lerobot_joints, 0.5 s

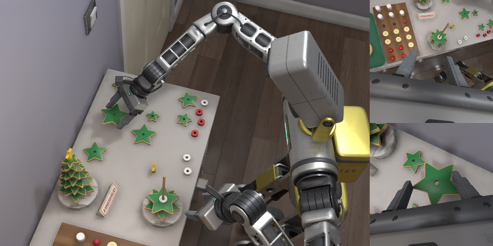R joints 102 42 -118 87 -99 31 27, 624 -181 92, 60 30 -74, 45 -89 1, 80. L joints 151 75 -109 115 -59 84 4, 375 258 358, 43 -38 -82, -66 -75 0, 55. Torso joints 404. Base. Camera 483 806 1564, -5 -55 -84, -100 0 6
{"right_j1.pos": 102.1, "right_j2.pos": 42.0, "right_j3.pos": -118.0, "right_j4.pos": 87.1, "right_j5.pos": -98.6, "right_j6.pos": 31.3, "right_j7.pos": 27.0, "right_grip.pos": 72, "left_j1.pos": 151.2, "left_j2.pos": 74.5, "left_j3.pos": -109.0, "left_j4.pos": 114.7, "left_j5.pos": -59.5, "left_j6.pos": 83.9, "left_j7.pos": 4.4, "left_grip.pos": 50, "t1.pos": 403.8, "forward.pos": 0.0, "left.pos": 0.0, "turn_left.pos": 0.0}

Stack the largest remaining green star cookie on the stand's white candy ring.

{"right_j1.pos": 109.5, "right_j2.pos": 39.5, "right_j3.pos": -113.2, "right_j4.pos": 96.9, "right_j5.pos": -89.8, "right_j6.pos": 37.3, "right_j7.pos": 20.4, "right_grip.pos": 71, "left_j1.pos": 151.1, "left_j2.pos": 74.6, "left_j3.pos": -109.0, "left_j4.pos": 114.8, "left_j5.pos": -59.6, "left_j6.pos": 83.9, "left_j7.pos": 4.4, "left_grip.pos": 50, "t1.pos": 404.3, "forward.pos": -0.1, "left.pos": 0.0, "turn_left.pos": 0.0}
